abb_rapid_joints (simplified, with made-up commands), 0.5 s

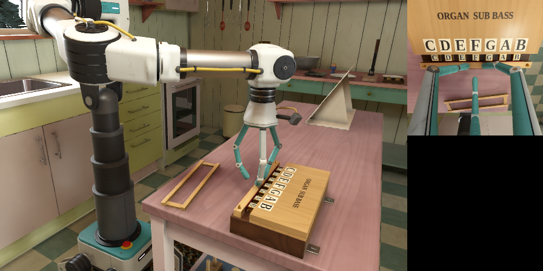R joints 73 29 -77 68 -107 87 -18, 623 -115 72, 1 0 -100, -55 -83 -1, 36, tips 0 -23 198, 21 14 198, -22 13 200. Torso joints 411. Base. Camera 803 -779 438, -42 84 -35, 89 45 1
MoveAbsJ [72.8,28.6,-77.0,68.2,-106.7,87.5,-18.4], v10, fine, tool0;
g_MoveTo 36.3;
Set_thumb [0.0,-22.5,198.4];
Set_index [21.3,13.7,198.2];
Set_middle [-22.3,12.9,200.0];
Set_torso [410.5];
Set_base [0.0,0.0,0.0];

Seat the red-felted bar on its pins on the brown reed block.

MoveAbsJ [72.5,28.1,-77.3,66.8,-106.6,87.5,-19.2], v20, fine, tool0;
g_MoveTo 48.8;
Set_thumb [0.0,-34.6,201.6];
Set_index [27.2,13.6,201.4];
Set_middle [-25.3,14.9,200.0];
Set_torso [409.6];
